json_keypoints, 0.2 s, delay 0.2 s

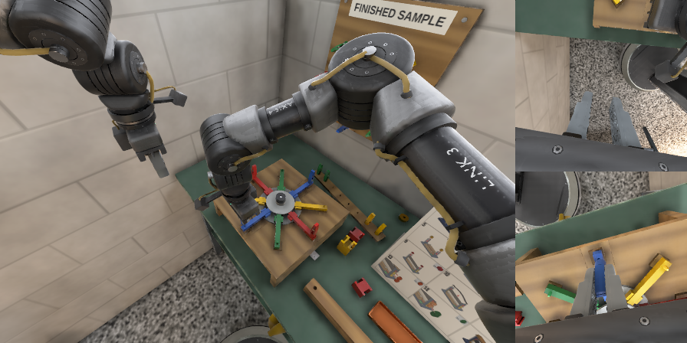R 434 40 152, 5 -7 -100, 81 59 0, 11. L 451 213 336, 0 0 -100, -86 -51 0, 24. Base. Head 0 47. Camera 130 0 667, 68 0 -73, 0 -100 0
{"right": {"points": [427.4, 48.0, 271.3, 421.1, 30.8, 151.7, 446.4, 49.3, 151.8]}, "left": {"points": [450.6, 213.3, 456.4, 431.8, 202.0, 336.4, 469.2, 224.4, 336.4]}, "base": [0.0, 0.0, 0.000], "head": [-0.001, 0.822]}

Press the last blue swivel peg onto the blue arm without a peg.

{"right": {"points": [424.7, 45.2, 264.5, 423.1, 31.2, 144.9, 439.4, 43.5, 145.0]}, "base": [-0.1, 0.0, 0.000]}
